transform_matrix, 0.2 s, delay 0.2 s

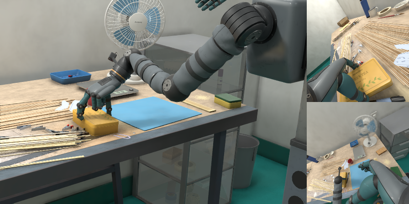R 407 -60 428, 6 84 -55, 84 -33 -43, 96, tips 15 -12 123, 21 106 124, 4 106 125, -13 107 122, -28 104 102. L 536 289 42, 8 4 -100, -18 -98 -6, 87, tips 16 6 125, 24 -97 127, 7 -96 125, -10 -43 56, -22 -42 51. Camera -729 1229 584, 69 -66 -30, -67 -74 6
right matrix: 0.537 0.842 0.055 0.407 0.436 -0.333 0.836 -0.060 0.722 -0.425 -0.546 0.428; gripper: 0.096; thumb: 0.015 -0.012 0.123; index: 0.021 0.106 0.124; middle: 0.004 0.106 0.125; ring: -0.013 0.107 0.122; little: -0.028 0.104 0.102
left matrix: 0.981 -0.177 0.082 0.536 -0.181 -0.982 0.045 0.289 0.073 -0.059 -0.996 0.042; gripper: 0.087; thumb: 0.016 0.006 0.125; index: 0.024 -0.097 0.127; middle: 0.007 -0.096 0.125; ring: -0.010 -0.043 0.056; little: -0.022 -0.042 0.051

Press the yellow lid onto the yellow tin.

right matrix: 0.537 0.841 0.056 0.406 0.435 -0.333 0.836 -0.060 0.722 -0.425 -0.546 0.428
left matrix: 0.981 -0.177 0.081 0.532 -0.180 -0.983 0.041 0.291 0.072 -0.054 -0.996 0.060; gripper: 0.092; thumb: 0.016 0.009 0.124; index: 0.024 -0.098 0.127; middle: 0.007 -0.100 0.125; little: -0.022 -0.042 0.050
